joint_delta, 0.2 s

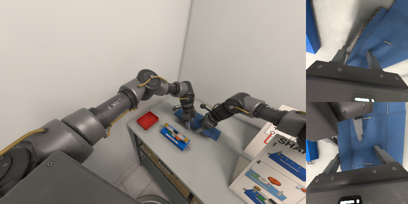R joints 88 16 -105 70 -54 14 69, 625 -80 869, 4 38 -92, 98 -20 -4, 99. L joints 92 -4 -123 53 -45 35 60, 616 -28 868, -10 -36 -93, 98 -19 -4, 60. Torso joints 732. Base. Camera 126 33 1437, 69 31 -65, 40 -91 0

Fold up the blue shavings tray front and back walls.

R504488489521512496533499 L505538519571493465511499 T498 B500500500
